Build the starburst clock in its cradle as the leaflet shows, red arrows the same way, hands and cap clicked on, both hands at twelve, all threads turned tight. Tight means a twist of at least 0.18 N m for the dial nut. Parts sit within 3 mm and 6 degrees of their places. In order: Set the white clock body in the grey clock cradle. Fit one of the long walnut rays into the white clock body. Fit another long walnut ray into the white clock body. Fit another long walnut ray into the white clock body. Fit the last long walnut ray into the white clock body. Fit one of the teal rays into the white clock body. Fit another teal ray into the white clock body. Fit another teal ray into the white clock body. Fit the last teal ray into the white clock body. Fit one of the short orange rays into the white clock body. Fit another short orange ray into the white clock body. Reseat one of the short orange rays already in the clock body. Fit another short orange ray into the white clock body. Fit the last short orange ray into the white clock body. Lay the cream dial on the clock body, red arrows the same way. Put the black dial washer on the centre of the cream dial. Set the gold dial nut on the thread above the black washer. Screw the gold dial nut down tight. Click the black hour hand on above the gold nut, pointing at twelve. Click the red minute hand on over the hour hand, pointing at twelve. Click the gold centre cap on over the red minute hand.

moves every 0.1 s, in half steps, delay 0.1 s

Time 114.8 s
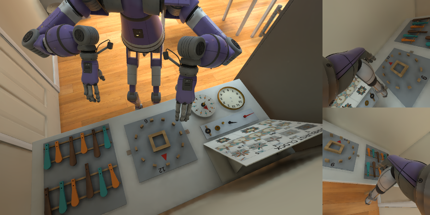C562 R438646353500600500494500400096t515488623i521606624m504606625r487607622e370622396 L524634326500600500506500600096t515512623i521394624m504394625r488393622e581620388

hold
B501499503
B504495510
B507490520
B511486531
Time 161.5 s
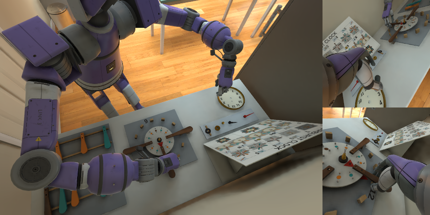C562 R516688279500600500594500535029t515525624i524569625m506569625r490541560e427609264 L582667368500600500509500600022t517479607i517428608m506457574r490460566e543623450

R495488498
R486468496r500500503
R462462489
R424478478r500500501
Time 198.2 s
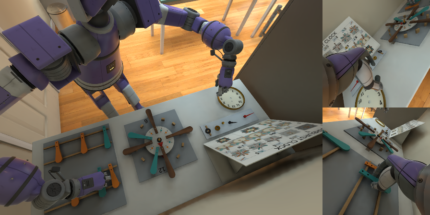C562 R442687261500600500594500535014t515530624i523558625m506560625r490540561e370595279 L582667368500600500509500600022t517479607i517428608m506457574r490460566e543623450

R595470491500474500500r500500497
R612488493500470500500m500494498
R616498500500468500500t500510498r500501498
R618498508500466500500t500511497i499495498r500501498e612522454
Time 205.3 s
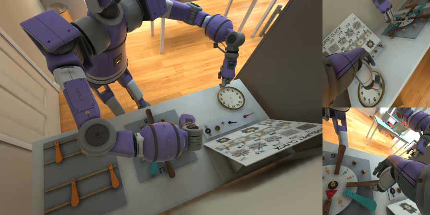C562 R528672315500600499521501598028t515525625i524568625m506569625r490540566e454603278 L588667381500600500507500600022t517479607i517428608m506457574r490460566e548623463

R384496498500536500500e365474462
R381500499502538499500e361478476
R382504501503536501500
R381506499501536502500
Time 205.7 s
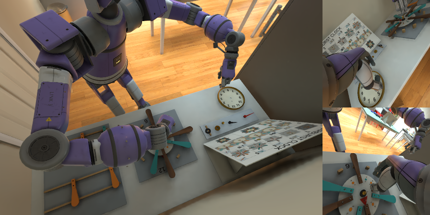C562 R503672314500600499547500588028t515525625i524568625m506569625r490540566e424598272 L588667381500600500507500600022t517479607i517428608m506457574r490460566e548623463

R381512499501538502500
R385518499500536500500
R385524499500534500500
R383528498501536502500
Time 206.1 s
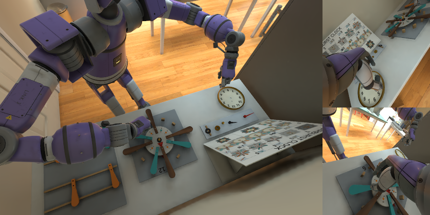C562 R477675314500600499570500571028t515525625i524568625m506569625r490540566e393597279 L588667381500600500507500600022t517479607i517428608m506457574r490460566e548623463

R386528497501536502500
R383526496501536502500
R384522498500536500500e394470602
R394518499500534500500e413470603
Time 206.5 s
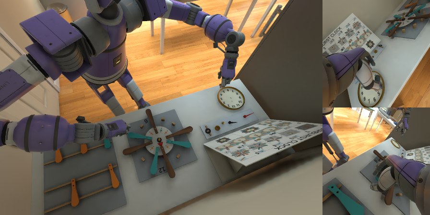C562 R452681313500600500587500550028t515525625i524568625m506569625r490540566e367592298 L588667381500600500507500600022t517479607i517428608m506457574r490460566e548623463

R424518499500524500500
R451520498499514503500
R477512499499506503500
hold
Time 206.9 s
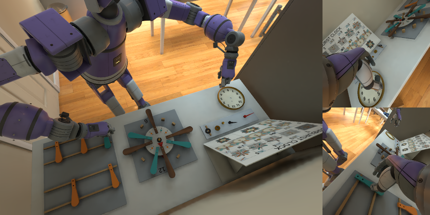C562 R437684313500600499594500535028t515525625i524568625m506569625r490540566e360589309 L588667381500600500507500600022t517479607i517428608m506457574r490460566e548623463

hold
hold
hold
R500518500502502499500
R500534500e525504463
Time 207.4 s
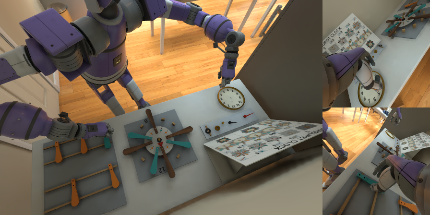C562 R437685313500600499594500535028t515525625i524568625m506569625r490540566e360589308 L588667381500600500507500600022t517479607i517428608m506457574r490460566e548623463

R502536499
R502530499
R500516500
R499506503
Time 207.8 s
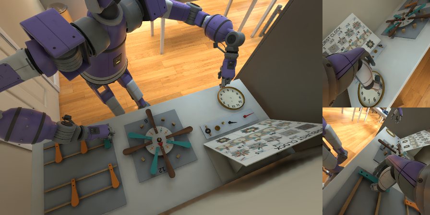C562 R437692313500600500594500534028t515525625i524568625m506569625r490540566e365590301 L588667381500600500507500600022t517479607i517428608m506457574r490460566e548623463

hold
hold
hold
Rt500506500i500495500m500495500
hold
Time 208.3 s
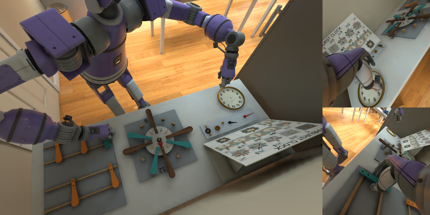C562 R437692313500600500594500534026t515526625i524567625m506568625r490540566e365590301 L588667381500600500507500600022t517479607i517428608m506457574r490460566e548623463

Rt500506500i500495500m500495500
Rt500505500i500495500m500495500
Rt500505500i500495500m500495500
Rt500500499i500495500m500499500
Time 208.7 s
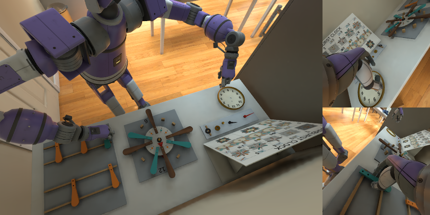C562 R437692313500600500594500534015t515531625i524561626m506562626r490540566e365590301 L588667381500600500507500600022t517479607i517428608m506457574r490460566e548623463

Rt500504499i499499500m500498499
Rt501509497i499498499m500496498r500501499
Rt501514496i499497498m500494497r500500497
Ri499495498
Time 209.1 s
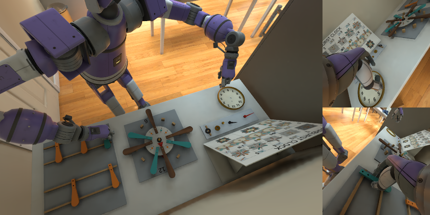C562 R437692313500600500594500534014t515532624i524560626m507562626r490540565e365590301 L588667381500600500507500600022t517479607i517428608m506457574r490460566e548623463

R500486500i499494498r500500497
R502462499m499494498r500500497
R518450504500484500500
R544454510500454500500r500500497
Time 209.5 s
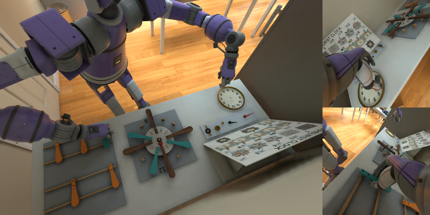C562 R438686313500600500592500538013t515533624i524560625m506562625r490540561e363588304 L588667381500600500507500600022t517479607i517428608m506457574r490460566e548623463

R569468512501430502500
R579486516503420501500r500501497
R583498518502416499500
R586500519500414500500
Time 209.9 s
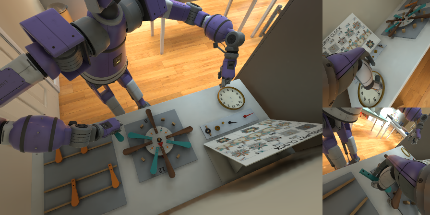C562 R455682317500600501556499583013t515533624i524560625m506562626r490541558e381597286 L588667381500600500507500600022t517479607i517428608m506457574r490460566e548623463

R583500518500416500500r500501499e650536424
R585500517499414498500e663526440
R585500517499414498500
R584500520500416500500r500501499
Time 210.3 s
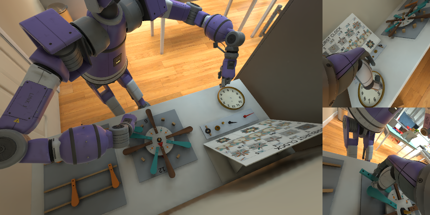C562 R473682321500600500495500600013t515533624i524560625m506562626r490542557e415603273 L588667381500600500507500600022t517479607i517428608m506457574r490460566e548623463

R584500520500416500500
R581500519500416500500e661510519
R584500520500414500500e656504535
R584500520499414498500e647504551
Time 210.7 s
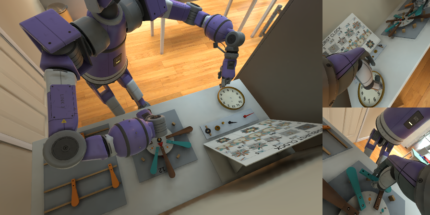C562 R491682325499600501436499576013t515533624i524560625m506562626r490543556e451606277 L588667381500600500507500600022t517479607i517428608m506457574r490460566e548623463

R581500519499416498500e632504562
R579500518499420498500e617500568
R563506515500434500500e588502561
R543518511499456498500
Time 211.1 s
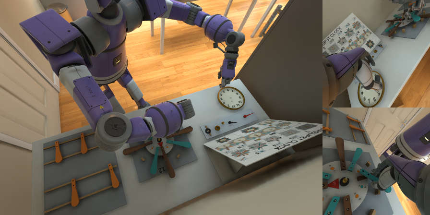C562 R508682329499600501404499528013t515533624i524560625m506562626r490543556e475607291 L588667381500600500507500600022t517479607i517428608m506457574r490460566e548623463

R518522504499480498500
hold
R500502500
hold
